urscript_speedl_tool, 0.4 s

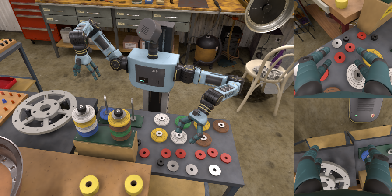R -341 625 898, 0 100 0, 96 0 -29, 112, tips 19 -66 131, 19 66 131, -19 66 131, -19 -66 131. L 184 720 540, -57 64 -51, -67 0 74, 61, tips 19 39 131, 19 -38 131, -19 -39 131, -19 38 131. Base. Camera 1610, 0 67 74, 100 -1 0

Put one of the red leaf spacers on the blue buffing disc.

speedl(in_tool([0.000, 0.001, 0.000, 0.00, 0.00, 0.00]), a=5) # right
rq_move(0) # right
set_thumb([0.000, 0.000, 0.000]) # right
set_index([0.000, 0.000, 0.000]) # right
set_middle([0.000, 0.000, 0.000]) # right
set_ring([0.000, 0.000, 0.000]) # right
speedl(in_tool([-0.093, -0.144, 0.015, -0.07, 0.01, 0.04]), a=5) # left
rq_move(113) # left
set_thumb([0.000, 0.000, 0.000]) # left
set_index([0.000, 0.000, 0.000]) # left
set_middle([0.000, 0.000, 0.000]) # left
set_ring([0.000, 0.000, 0.000]) # left
set_base([0.000, 0.000, 0.000])
